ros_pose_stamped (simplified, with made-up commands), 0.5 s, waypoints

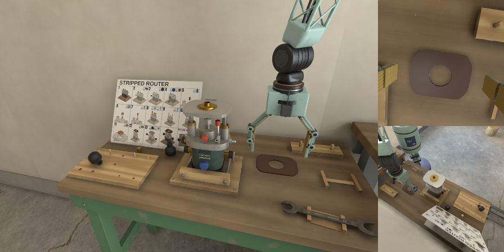R 717 -223 811, 0 0 -100, -84 -54 0, 168. Base. Camera 397 441 1276, 70 -55 -45, -64 -76 -6
pose: {position: {x: 0.7171, y: -0.2231, z: 0.8109}, orientation: {x: 0.878, y: -0.479, z: 0.001, w: 0.000}}
gripper: {position: 0.1676}
base: {forward: 0.0000, left: 0.0000, turn_left: 0.000}

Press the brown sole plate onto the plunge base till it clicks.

pose: {position: {x: 0.7123, y: -0.2165, z: 0.7969}, orientation: {x: 0.879, y: -0.478, z: 0.001, w: -0.001}}
base: {forward: -0.0002, left: -0.0001, turn_left: 0.001}
